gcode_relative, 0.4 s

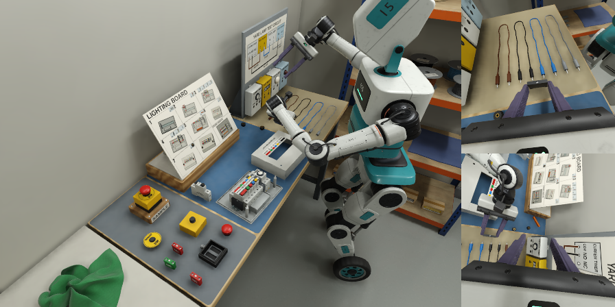R 477 -167 318, 66 12 -74, 71 -43 56, 66. L 419 -105 49, -32 -53 -78, -86 51 0, 51. Base. Camera 545 1174 926, 10 -76 -65, -99 -12 -2

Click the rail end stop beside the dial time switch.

T2 G91 G1 X0.1 Y0.1 Z18.0 A8.2 B10.3 C17.1 S40.6
